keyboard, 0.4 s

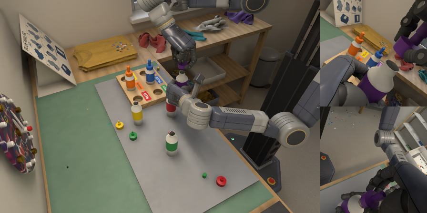R 73 436 644, 1 100 -1, 86 -1 -51, 23, tips 12 27 124, 25 65 125, 7 66 126, -10 43 56, -22 42 51. L 80 547 659, 35 37 86, 93 -2 -38, 19, tips 16 -27 124, 24 -59 125, 6 -62 124, -10 -43 56, -22 -42 51. Base. Camera 731, -1 71 70, 100 1 0

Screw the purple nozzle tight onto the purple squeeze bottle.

R> d1 f15 s2 k1 q3 x15 thumb 2 0 -1 L> r1 w1 i1 e2 j1 x15
